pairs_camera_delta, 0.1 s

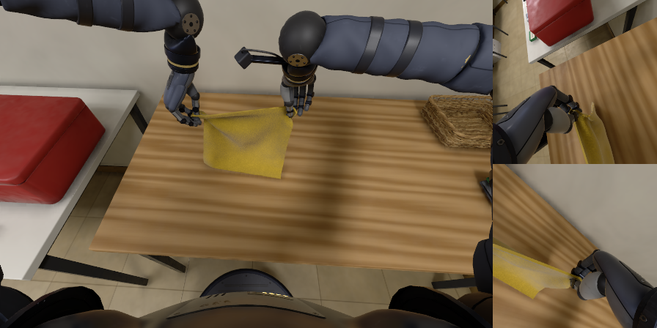R 113 -134 521, 12 69 71, 17 -72 67, 0, tips 13 46 121, 21 56 126, 3 54 125, -12 49 122, -27 51 109. L -126 -132 521, 41 44 80, 88 -42 -22, 0, tips 15 -54 119, 24 -59 126, 3 -56 124, -13 -51 122, -27 -54 109. Base. Head 0 55. Camera 582, 0 -57 -82

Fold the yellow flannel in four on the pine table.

R: position x=+1 y=-12 z=+24 rotation rx=+1.6 ry=+0.0 rz=+0.0 thumb thumb_x=+7 thumb_y=+30 thumb_z=-19 index index_x=-1 index_y=-24 index_z=-11 middle middle_x=+2 middle_y=-10 middle_z=-5 ring ring_x=+0 ring_y=+0 ring_z=+0 | L: position x=-2 y=-12 z=+23 rotation rx=+0.0 ry=-0.6 rz=+1.7 thumb thumb_x=+6 thumb_y=-24 thumb_z=-16 index index_x=-4 index_y=+25 index_z=-12 middle middle_x=+2 middle_y=+9 middle_z=-4 ring ring_x=+0 ring_y=+0 ring_z=+0 little little_x=+0 little_y=+0 little_z=+0 | base forward=+0 left=+0 turn_left=+0.0 | head pan=+0.0 tilt=-0.2
